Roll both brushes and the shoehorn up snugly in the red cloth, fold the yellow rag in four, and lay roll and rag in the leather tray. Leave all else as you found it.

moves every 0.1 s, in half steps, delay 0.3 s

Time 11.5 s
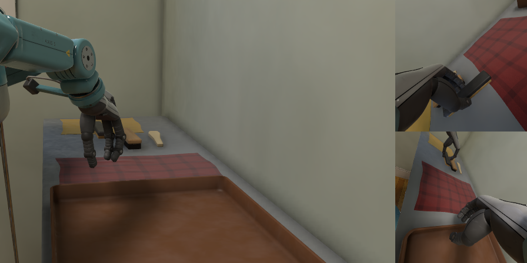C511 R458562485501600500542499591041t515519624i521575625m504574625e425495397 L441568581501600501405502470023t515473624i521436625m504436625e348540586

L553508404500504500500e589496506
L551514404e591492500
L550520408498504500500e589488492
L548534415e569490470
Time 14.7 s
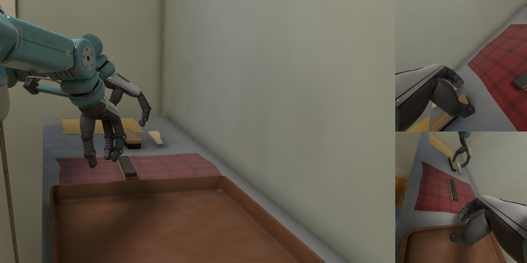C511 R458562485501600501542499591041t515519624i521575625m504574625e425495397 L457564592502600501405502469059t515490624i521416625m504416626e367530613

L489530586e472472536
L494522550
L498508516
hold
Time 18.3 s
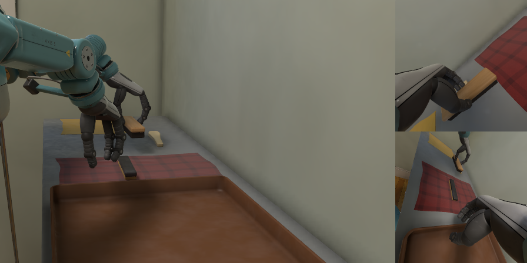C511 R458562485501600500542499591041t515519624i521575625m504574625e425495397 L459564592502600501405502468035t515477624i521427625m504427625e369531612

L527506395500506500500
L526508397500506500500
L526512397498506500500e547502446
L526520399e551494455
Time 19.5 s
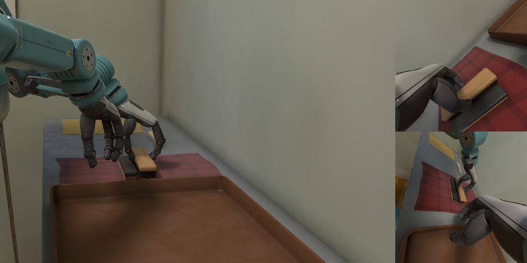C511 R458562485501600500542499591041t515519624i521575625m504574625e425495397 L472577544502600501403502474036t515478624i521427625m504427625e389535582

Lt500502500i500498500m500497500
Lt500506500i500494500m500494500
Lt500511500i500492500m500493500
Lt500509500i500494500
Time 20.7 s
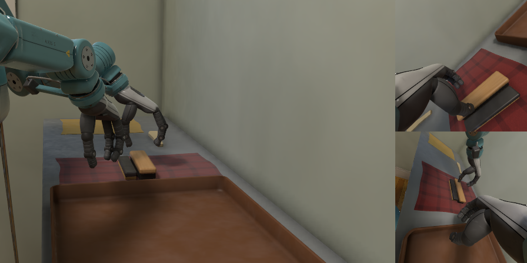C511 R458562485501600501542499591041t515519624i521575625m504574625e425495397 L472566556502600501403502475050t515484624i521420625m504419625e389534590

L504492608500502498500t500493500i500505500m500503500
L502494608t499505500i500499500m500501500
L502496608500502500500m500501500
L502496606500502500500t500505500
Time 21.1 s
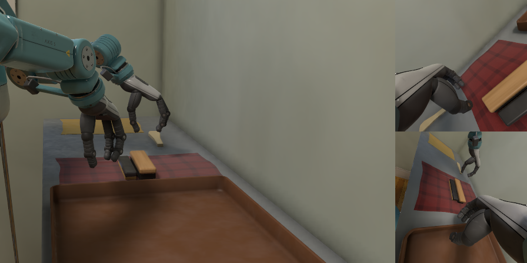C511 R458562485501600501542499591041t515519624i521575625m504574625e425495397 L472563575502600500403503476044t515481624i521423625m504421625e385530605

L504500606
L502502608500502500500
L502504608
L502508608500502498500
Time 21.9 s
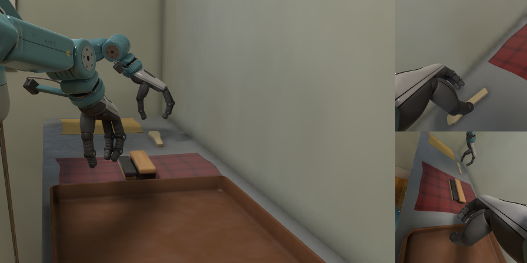C511 R458562485501600501542499591041t515519624i521575625m504574625e425495397 L473565620503600500402503479047t515484624i521423625m504422625e376519625

L499506512502500500500
hold
hold
L499522498
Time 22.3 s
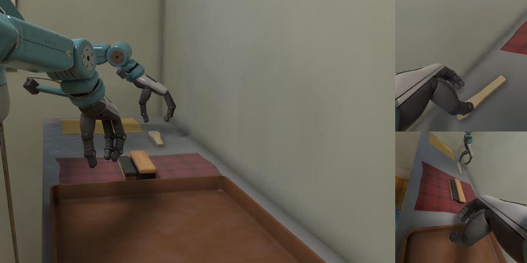C511 R458562485501600500542499591041t515519624i521575625m504574625e425495397 L473569630504600500402504480047t515484624i521423625m504422625e375518627

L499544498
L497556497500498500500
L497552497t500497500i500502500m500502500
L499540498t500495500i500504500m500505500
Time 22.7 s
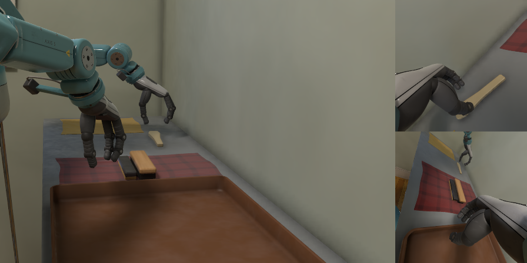C511 R458562485501600500542499591041t515519624i521575625m504574625e425495397 L473573630503600501402503480047t515484624i521423625m504422625e376519626

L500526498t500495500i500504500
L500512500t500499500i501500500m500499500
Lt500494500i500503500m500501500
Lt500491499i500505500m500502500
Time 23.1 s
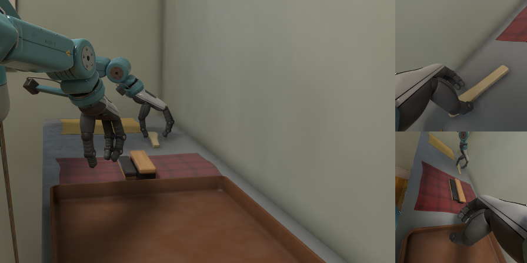C511 R458562485501600500542499591041t515519624i521575625m504574625e425495397 L473582629503600501402504479039t515481624i521426625m504426625e376521623

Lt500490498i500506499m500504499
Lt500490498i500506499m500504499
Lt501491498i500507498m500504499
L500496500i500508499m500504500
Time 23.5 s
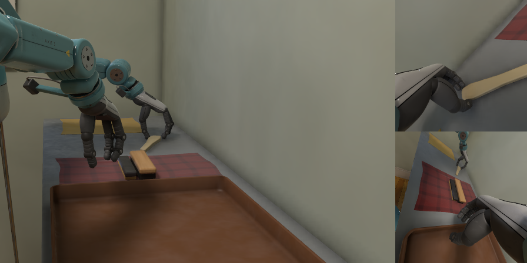C511 R458562485501600500542499591041t515519624i521575625m504574625e425495397 L473582629503600501402503479031t515475624i521429625m504428625e376521623

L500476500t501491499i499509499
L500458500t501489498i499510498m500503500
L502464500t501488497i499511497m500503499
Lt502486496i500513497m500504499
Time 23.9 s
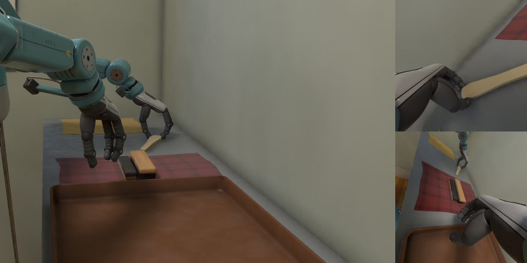C511 R458562485501600500542499591041t515519624i521575625m504574625e425495397 L473580629503600501402503479027t515473623i521430625m505432624e376521624

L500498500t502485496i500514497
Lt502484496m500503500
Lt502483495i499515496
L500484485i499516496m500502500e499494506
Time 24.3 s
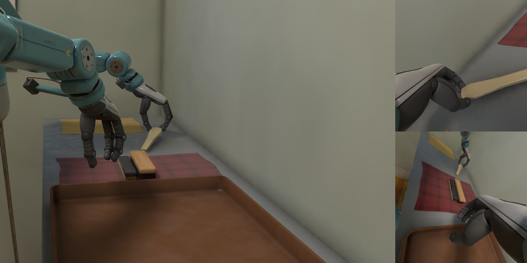C511 R458562485501600500542499591041t515519624i521575625m504574625e425495397 L473576629503600501402504479024t515472624i521430625m505436624e375520625

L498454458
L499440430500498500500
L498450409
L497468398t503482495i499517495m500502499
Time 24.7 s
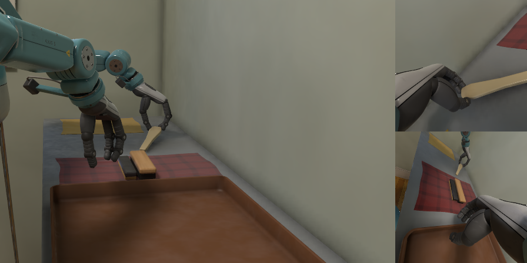C511 R458562485501600500542499591041t515519624i521575625m504574625e425495397 L473572626504600501402504479023t515472624i522430626m504437624e375519626

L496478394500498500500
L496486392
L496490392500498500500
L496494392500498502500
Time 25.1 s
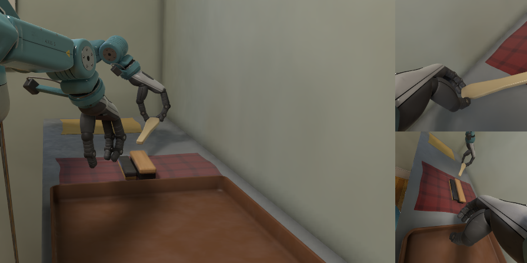C511 R458562485501600500542499591041t515519624i521575625m504574625e425495397 L472564606504600501403504478023t515472624i522430626m504437624e376524620

L496496392498498501500
L496500392498498500500
L496506392500498500500e526520438
L496510392500498500500e526518437
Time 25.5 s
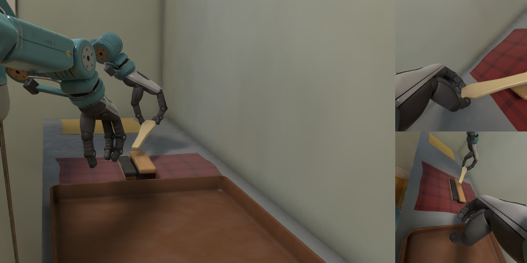C511 R458562485501600500542499591041t515519624i521575625m504574625e425495397 L471562583503600501403503476023t515472624i522430626m504437624e381530609

L498512392
L497524398
L497540406t504482495m500501500
L497546431
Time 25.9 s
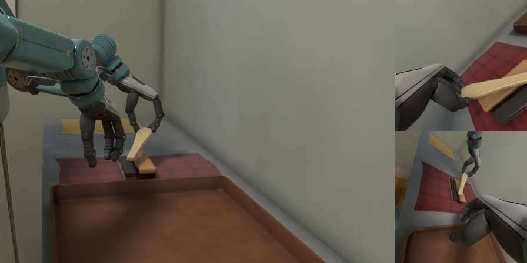C511 R458562485501600500542499591041t515519624i521575625m504574625e425495397 L471564561504600501403504475023t515472624i522430626m504437624e386534595

L499540465
L498528491t502491498i499509498
L500514502500498500500t499500500i500501500m500499500
L500506502t499501500i500499500
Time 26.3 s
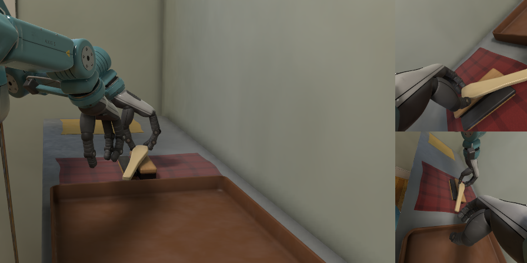C511 R458562485501600500542499591041t515519624i521575625m504574625e425495397 L470572546503600501403503475023t516472624i522430626m504438624e387536585

L500502500500500500500t499501500i500498500m500497500
Lt500501500i500498500m500497500
Lt500502500i500497500m500496500
Lt500509500i500493500m500490501
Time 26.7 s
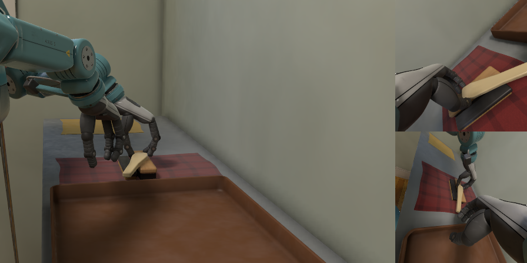C511 R458562485501600501542499591041t515519624i521575625m504574625e425495397 L470574546503600501404504474026t515474624i522428626m504436624e387536584

Lt500511500i500493499m500488501
L500498500i499496499m500490501
R491504510500492500500 L500480500
R480508522500482500500 L500458500500502500500t500498500i500502500m500501501
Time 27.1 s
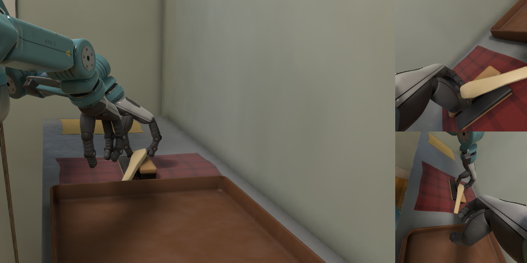C511 R458562485501600500542499591041t515519624i521575625m504574625e425495397 L470574546503600501403504474040t515480624i522422626m504427624e387536584

R472510530500478500500 L482458506500518500500t500496500i500501500m500500501e498494532
R469508531500476500500 L459472514500538500500t501490499i500504500m500502500e477494566
R469510531500476500500 L441488520500550502500t500498500m500502500e462492585
R470512529500476500500 L437498519500554502500t500496499i500503500m500503499
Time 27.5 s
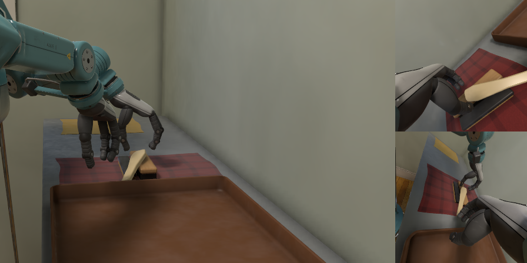C511 R455564489501600501533499594041t515519624i521575625m504574625e426498399 L469568546504600501402504479045t515483624i521422625m504423626e387535587

R470512528500476502500 L438502517501556502500t500503500m500501500
R470512528500476500500 L438504517501554502500
R470514529500476500500 L437504519500554502500
R470516528500476500500 L437506519500554502500
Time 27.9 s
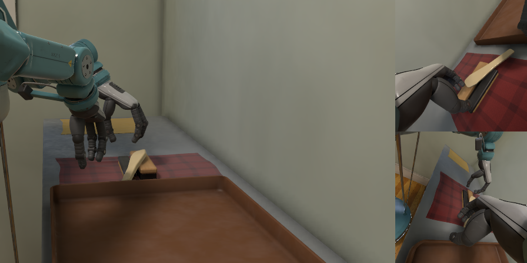C511 R449566495500600501516499599041t515519624i521575625m504574625e428502403 L456566550503600500401503516037t515478624i521425625m504426625e379533604

R470516528500476500500 L438508517500554502500
R471518526500476500500 L438510515500554502500
R471520524500476500500 L440512516500554502500
R470522521500476500500 L440512516500554502500
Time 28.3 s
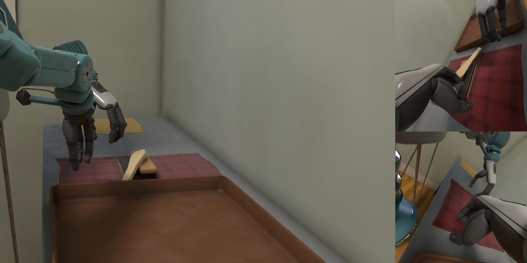C511 R442569501501600501498499600041t515519624i521575625m504574625e431506408 L443568554502600500415502553040t515480624i521426625m504425625e372525620

R470526519500476500500 L439516513500554502500
R473528516500478502500 L439520511500554502500
R483520510500484500500 L443528506500554502500
L449532499502554500500
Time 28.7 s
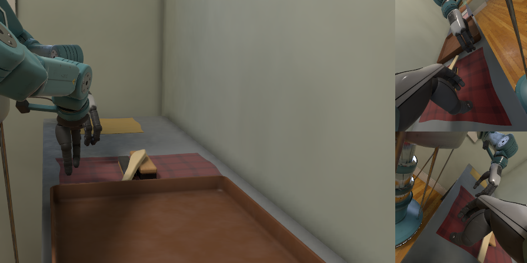C511 R436574506501600501481500598041t515519624i521575625m504574625e432510413 L430570557501600499442501581040t515480624i521426625m504425625e369516631

L466524496500538500500
hold
hold
hold
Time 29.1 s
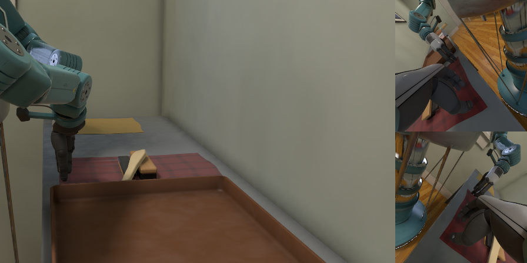C511 R434576507501600501474499597041t515519624i521575625m504574625e433511415 L420576557501600499474501596040t515480624i521426625m504425625e369512634

R510472502500516502500
R521446505500532500500
R530450505502546500500
R530474505502552500500
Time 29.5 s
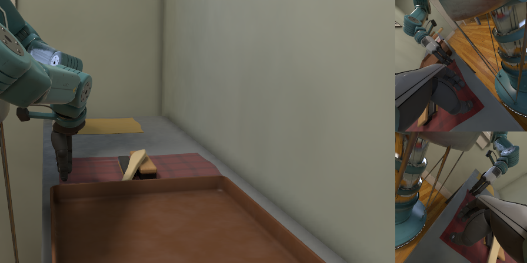C511 R435574507500600500478500598041t515519624i521575625m504574625e433511415 L420576557501600499474501597040t515480624i521426625m504425625e370512634

R530486503500556500500
R530488505500556500500
R532490506500556500500
R532492506500556500500
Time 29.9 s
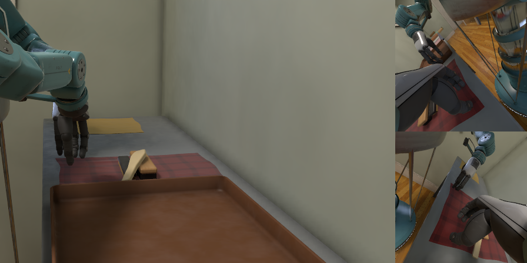C511 R441567508500600501513499599041t515519624i521575625m504574625e429512413 L420576557500600499474501596040t515480624i521426625m504425625e370512634

R532492506500556498500
R532492506500556498500
R532494506500556498500
R532496506500556500500e485536542
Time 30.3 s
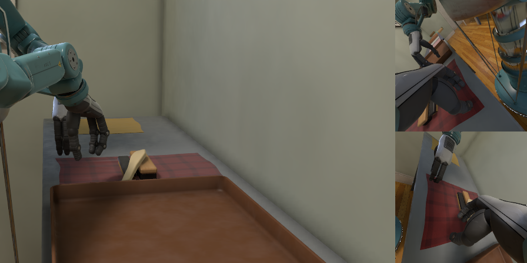C511 R447565509501600501551499586041t515519624i521575625m504574625e424519416 L420576557500600499474501596040t515480624i521426625m504425625e370512634

R532498506500556500500
R533500506500556498500
R531502508500556498500
R531502508500554500500
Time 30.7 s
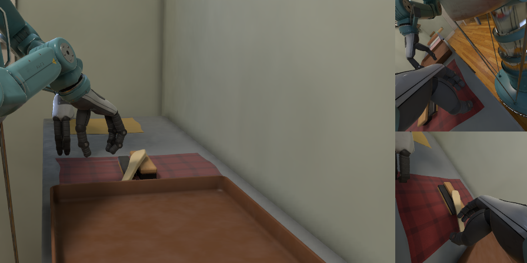C511 R454564510501600501581499559041t515519624i521575625m504574625e420527424 L420576557500600499474501596040t515480624i521426625m504425625e370512634

R533502506500554500500
R533504506498556500500
R531506508498556500500e499518570
R529506507500552498500
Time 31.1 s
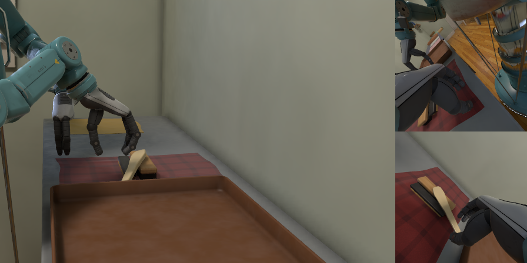C511 R462565512501600501598499518041t515519624i521575625m504574625e417534437 L420576557500600499474501596040t515480624i521426625m504425625e370512634

R517504504500532498500
R506502501
hold
R500500500500500500500
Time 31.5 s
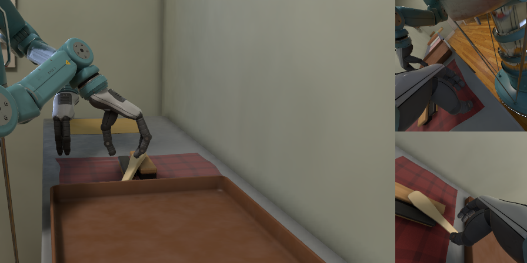C511 R466566513502600500599498488041t515519624i521575625m504574625e416536449 L420576557500600499474501596040t515480624i521426625m504425625e370512634

hold
R500504502501500494500t500501500
R497512503502498484500t501506500i500497500m500498500
R494518507504496476500t500502500i500499500
R492520506506496475500t500504500i500498500
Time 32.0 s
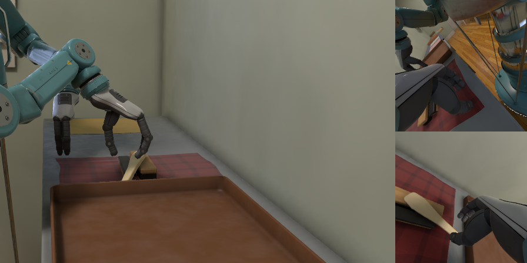C511 R467566513502600500599498487041t515519624i521575625m504574625e416537449 L420576557500600499474501596040t515480624i521426625m504425625e370512634

R492520508507498473500t501510498i500494499m500496499
R494520509507498473500t500501500i500499500m500499500
R496524507503498478500t500497501
R503528503i500503501m500502501
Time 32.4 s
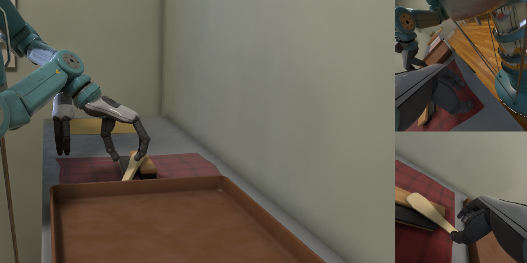C511 R466570515521598504597480489033t515525624i521572625m504572625e411538445 L420576557500600499474501596040t515480624i521426625m504425625e370512634

R508528502t500498501m500501501
R508522502t500505499i500497500m500498500e509498498
R506514501t500503500i500498500e509498498
Rt500504499
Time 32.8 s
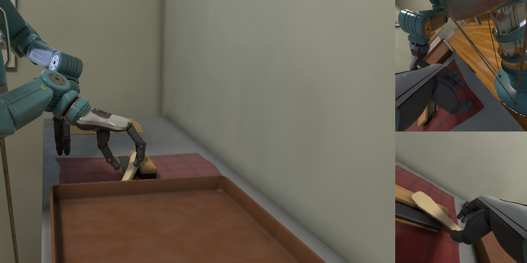C511 R466574516530595506595471489035t515523624i521572625m504572625e409538444 L420576557500600499474501596040t515480624i521426625m504425625e370512634

Rt501509498i500494499m500497499
Rt500501500i500499500m500499500
Rt500504499i500496499m500498499
Rt501509498i500493498m500496499
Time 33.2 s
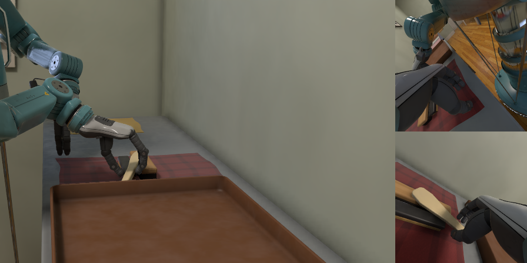C511 R467577516530595506595471489029t515527624i521570625m504570625e410538444 L420576557500600499474501596040t515480624i521426625m504425625e370512634

Rt501516495i499489497m500494498
hold
R500490500t501515496i499490498m500495499
R500472500
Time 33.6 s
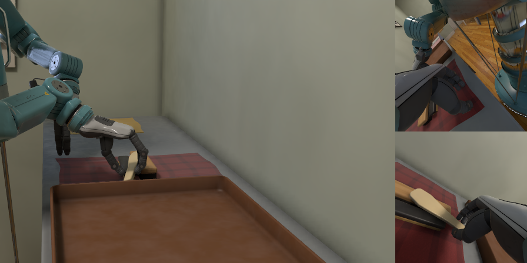C511 R467577516530595506595471489021t516531623i521567624m504567624e410538444 L420576557500600499474501596040t515480624i521426625m504425625e370512634

R500466500i500489497m500494499
R500480500t501515495i500488496m500493498
hold
hold
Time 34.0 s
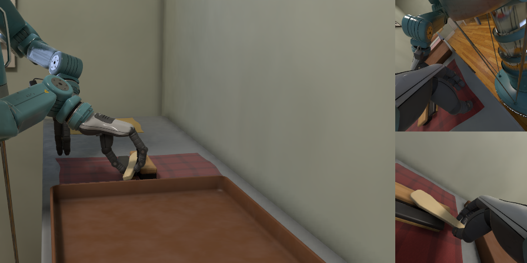C511 R467573516530595506595471489020t515532623i520566625m504567625e410538444 L420576557500600499474501596040t515480624i521426625m504425625e370512634

R507494512498490508500
R512490526496482516500
R514490533495478519500
R514494534495478519500
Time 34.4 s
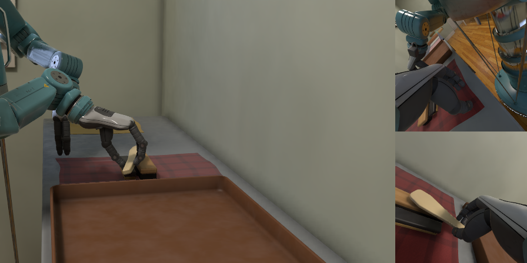C511 R467572517528596506596473492020t515531623i521566625m504566625e411537445 L420576557500600499474501596040t515480624i521426625m504425625e370512634

R513496536495476519500
R515496537495476521500
R516498535495478521500
R516500535495480519500
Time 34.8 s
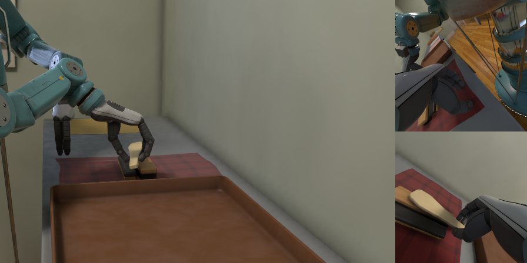C511 R470570523515599506599484506020t515531623i521566625m504566625e418536449 L420576557500600499474501596040t515480624i521426625m504425625e370512634

R512504534497486512500
R509508531e516492525
R505516520
R502520507t501513496i500492498m500496499
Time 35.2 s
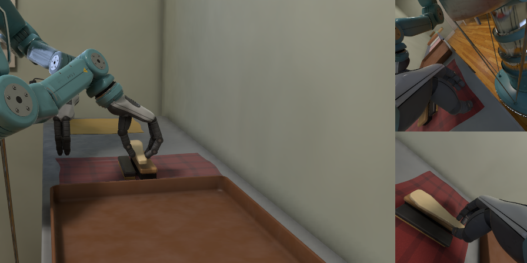C511 R472570530501600503598499522020t515531623i521566625m504566625e425533455 L420576557500600499474501596040t515480624i521426625m504425625e370512634

R500516500t500504499i500497500m500498500
R500508500t500499500i500501500m500501500
Rt500498500i500501500m500501500
Rt500498500i500502500m500502500
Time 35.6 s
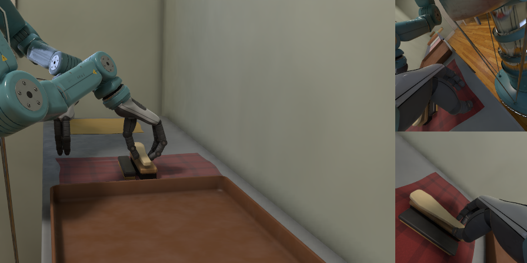C511 R473574533500600503597500523020t515531623i521566625m504566625e426533457 L420576557500600499474501596040t515480624i521426625m504425625e370512634

Rt500498500i500502500m500503500
Rt500493500i500506500m500506500
Rt500491500i500507500m500506500
Ri500505500m500505500
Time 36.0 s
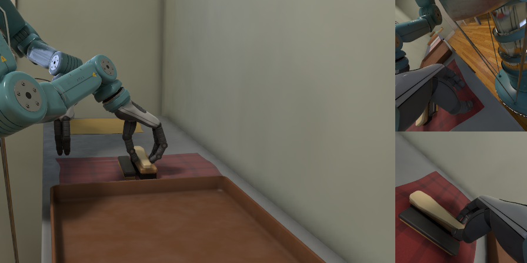C511 R473574534500600503597499523025t515529624i521568625m504568625e426533457 L420576557500600499474501596040t515480624i521426625m504425625e370512634

Rt500495500i500503500
R500496498
R500474498t500498501
R497454497500496500500t500500501
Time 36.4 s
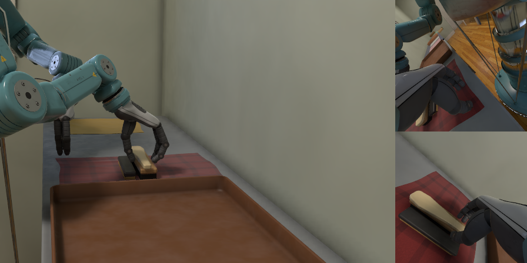C511 R473574534500600503597499523039t515520624i521574625m504574625e425533457 L420576557500600499474501596040t515480624i521426625m504425625e370512634

R483458487500478500500i500499500
R466476473500458500500
R456492462500448500500
R454498462500444498500e508478413
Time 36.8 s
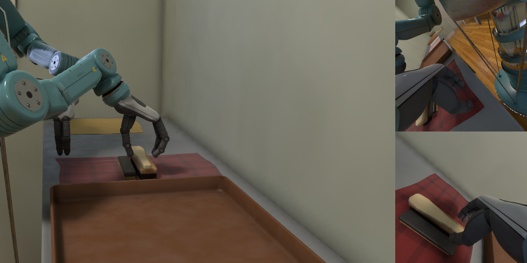C511 R473568533500600503597499525042t515518624i521575625m504575625e427532455 L420576557500600499474501596040t515480624i521426625m504425625e370512634

R452502463498444500500e511472416
R451504465498444500500e509468422
R453506465500444500500e508464428
R454508463500444500500
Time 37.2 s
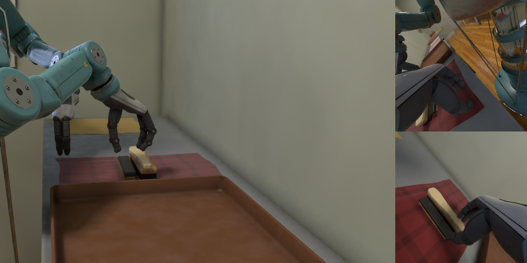C511 R464566526500600503581498559041t515519625i521574625m504575625e428528437 L420576557500600499474501596040t515480624i521426625m504425625e370512634

R454510463500446500500
R451512465500446500500
R451512467500444500500
R453514467498444500500
